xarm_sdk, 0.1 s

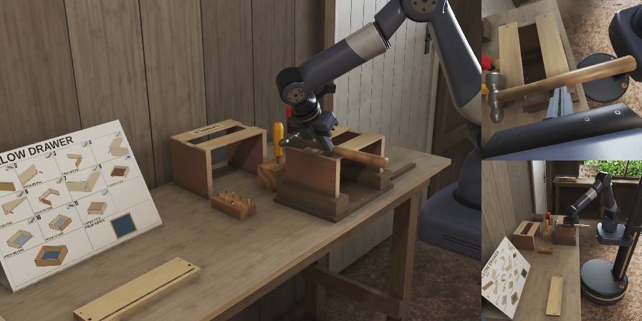R 421 168 198, -5 -57 -82, -100 -1 7, 2. Base. Camera -401 1343 714, 65 -67 -36, -73 -68 -3
arm.set_servo_cartesian([420.8, 167.6, 198.0, 175.0, -34.6, -86.5])
arm.set_gripper_position(16)
base.move(0.0, 0.0, 0.0)

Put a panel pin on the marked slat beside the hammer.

arm.set_servo_cartesian([421.2, 165.5, 198.5, 175.0, -34.5, -86.5])
arm.set_gripper_position(1)
base.move(0.0, 0.1, 0.0)
